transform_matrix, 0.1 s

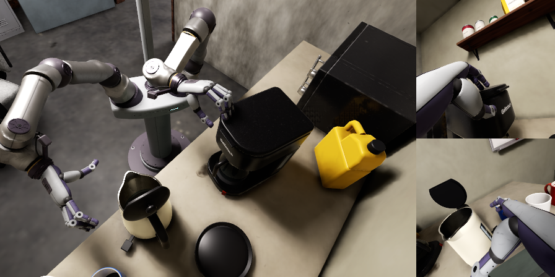R 662 -281 181, 10 83 -54, 99 -13 -2, 106, tips 17 -41 116, 32 144 114, 5 145 115, -21 146 111. L 599 87 322, 79 36 -50, -27 -53 -80, 49, tips 17 -19 137, 25 -84 138, 5 -85 138, -15 -89 134. Camera 976 -140 883, -48 27 -84, 34 94 11
right matrix: 0.089 0.991 0.099 0.662 0.536 -0.132 0.834 -0.281 0.840 -0.021 -0.543 0.181; gripper: 0.106; thumb: 0.017 -0.041 0.116; index: 0.032 0.144 0.114; middle: 0.005 0.145 0.115; ring: -0.021 0.146 0.111
left matrix: 0.553 -0.272 0.788 0.599 -0.768 -0.532 0.356 0.087 0.323 -0.802 -0.503 0.322; gripper: 0.049; thumb: 0.017 -0.019 0.137; index: 0.025 -0.084 0.138; middle: 0.005 -0.085 0.138; ring: -0.015 -0.089 0.134

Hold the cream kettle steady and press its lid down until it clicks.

right matrix: 0.082 0.989 0.123 0.689 0.394 -0.145 0.908 -0.266 0.916 -0.026 -0.401 0.170; thumb: 0.016 -0.041 0.116; index: 0.031 0.144 0.115; ring: -0.021 0.145 0.111
left matrix: 0.556 -0.275 0.784 0.599 -0.764 -0.540 0.353 0.089 0.327 -0.795 -0.511 0.313; middle: 0.005 -0.083 0.138; ring: -0.015 -0.082 0.133
